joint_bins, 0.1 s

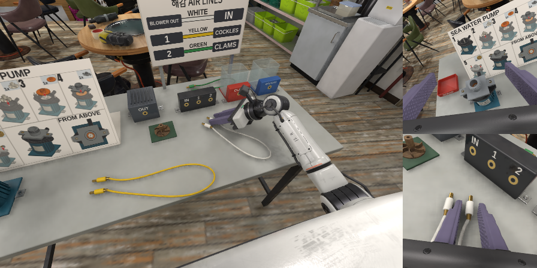R joints 19 26 -7 89 -123 64 -38, 602 -218 19, 58 51 -64, 66 -75 0, 30. L joints -27 59 83 139 -100 91 3, 361 470 366, 85 11 -51, -4 -96 -27, 128. Torso joints 376. Base. Head -17 50. Camera 143 -22 521, 61 -18 -77, -29 -96 0

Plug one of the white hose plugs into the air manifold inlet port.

129 128 128 128 128 129 129 59 128 128 128 128 128 128 128 255 128 128 128 128 128 128
